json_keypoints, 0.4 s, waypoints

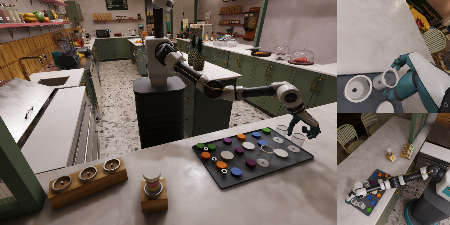R 555 -638 95, 0 0 -100, 90 -43 0, 64, tips 15 8 125, 23 86 126, 6 87 125, -10 40 66, -21 39 60. Base. Camera -144 -1169 580, 14 86 -48, 99 -17 -2
{"arm": {"points": [554.8, -637.8, 215.2, 517.3, -619.5, 95.1, 592.7, -655.9, 95.2], "thumb": [15.1, 7.8, 124.7], "index": [23.4, 86.4, 125.5], "middle": [6.1, 86.6, 125.1], "ring": [-9.8, 40.1, 65.9], "little": [-21.4, 39.1, 59.6]}, "base": [0.0, 0.0, 0.000]}

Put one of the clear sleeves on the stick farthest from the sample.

{"arm": {"points": [555.1, -637.1, 200.4, 517.6, -618.9, 80.3, 593.0, -655.3, 80.4], "thumb": [15.2, 7.5, 124.7], "index": [23.4, 86.6, 125.5], "middle": [6.0, 86.9, 125.0], "ring": [-9.8, 40.6, 66.0], "little": [-21.0, 38.9, 59.8]}}
